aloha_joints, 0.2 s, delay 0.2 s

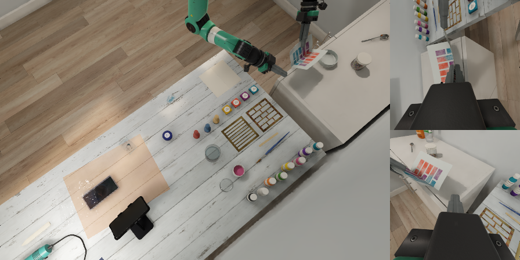R joints 17 -14 111 33 -48 -39, 391 -214 132, 83 17 -53, 20 -98 0, 0. L joints -16 20 87 -146 79 70, 421 -57 158, 26 -64 -72, -69 40 -60, 2. Torso joints 410. Base. Camera 266 -867 1072, -15 26 -95, 92 38 -4
[-0.276, 0.358, 1.524, -2.556, 1.386, 1.214, 0.02, 0.288, -0.240, 1.942, 0.570, -0.838, -0.687, 0.00, 0.410, 0.000, 0.000, 0.000]

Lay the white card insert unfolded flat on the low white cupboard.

[-0.334, 0.330, 1.406, -2.611, 1.252, 1.122, 0.01, 0.122, -0.179, 1.905, 0.420, -0.834, -0.513, 0.00, 0.410, 0.000, 0.000, 0.000]
